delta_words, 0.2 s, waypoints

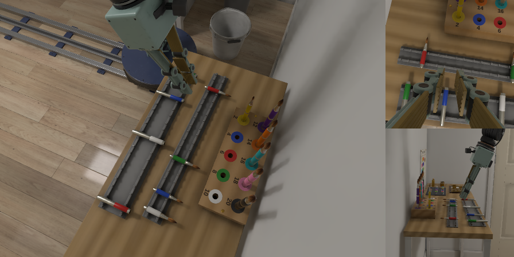R -21 498 345, 34 93 -14, -38 1 -92, 21. Camera 1427, -1 92 39, 100 1 0

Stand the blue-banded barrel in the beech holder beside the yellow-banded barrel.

R left 6 down 4 away 2 tipaway 2 tipleft 5
